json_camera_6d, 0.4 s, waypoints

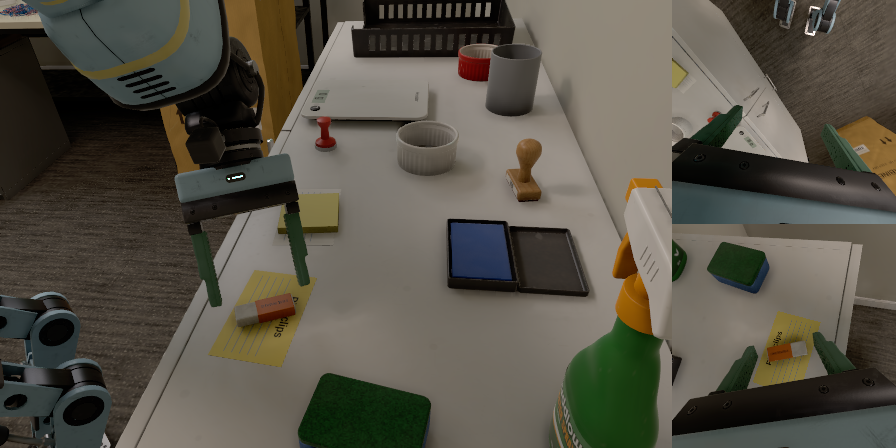R -78 60 528, 21 98 2, -96 21 -17, 78. L -296 -372 763, 6 80 59, -59 -45 67, 110. Camera 400, -6 -80 -59
{"right": {"position": [-0.078, 0.060, 0.528], "rotation": [0.175, -0.014, -0.984, -0.962, 0.213, -0.174], "gripper": 0.078}, "left": {"position": [-0.296, -0.372, 0.763], "rotation": [-0.806, 0.387, -0.448, -0.589, -0.451, 0.671], "gripper": 0.110}}

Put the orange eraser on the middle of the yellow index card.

{"right": {"position": [-0.106, 0.005, 0.492], "rotation": [0.174, -0.015, -0.985, -0.962, 0.212, -0.174], "gripper": 0.078}, "left": {"position": [-0.297, -0.373, 0.763], "rotation": [-0.806, 0.388, -0.448, -0.589, -0.450, 0.671], "gripper": 0.110}}
